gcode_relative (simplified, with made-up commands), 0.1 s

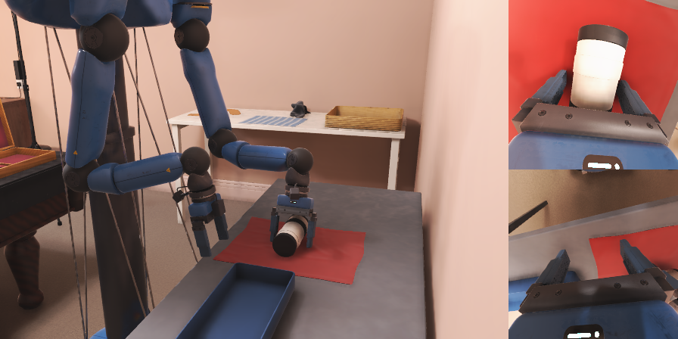R 334 -176 46, 21 0 -98, 0 100 0, 94. L 502 -34 18, 0 -34 -94, -100 -1 0, 94. Base. Camera 815 -1121 568, -35 89 -29, 93 36 -1

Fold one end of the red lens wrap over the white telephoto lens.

T2 G91 G1 X-0.2 Y14.2 Z5.6
